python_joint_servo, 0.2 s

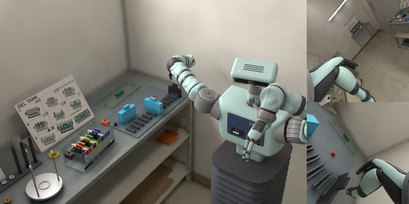R joints 94 127 120 70 -53 -69 -88, -316 -703 996, -16 -9 -98, 6 -99 8, 28, tips 12 11 105, 13 67 105, 5 36 62. L joints 135 73 -81 96 138 -112 90, 452 188 1352, 0 0 -100, -100 0 0, 81, tips 13 10 103, 18 -89 104, 3 -90 105. Torso joints 264. Base. Camera 1421 576 2203, -64 -55 -54, -62 78 -4
right.servo_j([1.648, 2.209, 2.097, 1.223, -0.924, -1.201, -1.530])
right.gripper.move(0.028)
right.move_thumb(0.012, 0.011, 0.105)
right.move_index(0.013, 0.067, 0.105)
right.move_middle(0.005, 0.036, 0.062)
left.servo_j([2.362, 1.279, -1.408, 1.676, 2.405, -1.958, 1.566])
left.gripper.move(0.081)
left.move_thumb(0.013, 0.010, 0.103)
left.move_index(0.018, -0.089, 0.104)
left.move_middle(0.003, -0.090, 0.105)
torso.move(0.264)
base.move(0.000, 0.000, 0.000)

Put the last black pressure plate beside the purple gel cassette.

right.servo_j([1.670, 2.215, 2.096, 1.223, -0.924, -1.177, -1.557])
right.move_middle(0.005, 0.037, 0.062)
